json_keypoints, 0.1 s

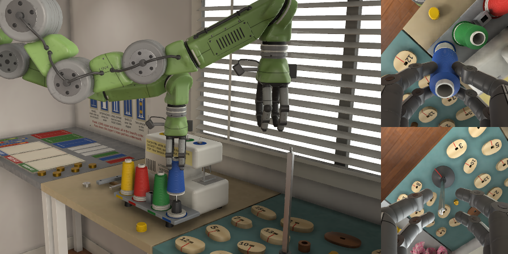R 464 -588 391, 0 0 -100, 66 75 0, 30, tips 19 -23 147, 18 23 146, -18 23 146, -18 -23 146. L 492 -227 202, 0 0 -100, 71 70 0, 18, tips 19 17 145, 18 -17 145, -18 -17 146, -18 18 145. Base. Camera -361 -1198 606, 67 71 -22, 73 -68 1
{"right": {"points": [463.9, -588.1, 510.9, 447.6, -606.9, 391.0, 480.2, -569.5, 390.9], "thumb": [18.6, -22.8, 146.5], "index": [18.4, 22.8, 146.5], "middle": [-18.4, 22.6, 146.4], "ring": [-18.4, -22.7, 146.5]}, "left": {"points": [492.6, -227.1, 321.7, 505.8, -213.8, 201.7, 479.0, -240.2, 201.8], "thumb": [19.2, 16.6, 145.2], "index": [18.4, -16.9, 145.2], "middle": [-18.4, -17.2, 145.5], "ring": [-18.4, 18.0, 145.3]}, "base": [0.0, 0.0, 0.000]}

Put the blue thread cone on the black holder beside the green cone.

{"right": {"points": [463.9, -588.2, 510.9, 447.6, -607.0, 390.9, 480.3, -569.6, 390.9], "index": [18.4, 23.2, 146.2], "middle": [-18.4, 22.5, 146.4], "ring": [-18.4, -23.0, 146.1]}, "left": {"points": [493.1, -226.6, 317.3, 501.0, -218.6, 197.3, 484.9, -234.5, 197.3], "thumb": [18.1, 4.5, 140.5], "index": [20.4, 1.0, 137.2], "middle": [-16.4, 1.8, 137.5], "ring": [-16.4, -2.0, 136.3]}, "base": [-0.1, -0.1, 0.000]}
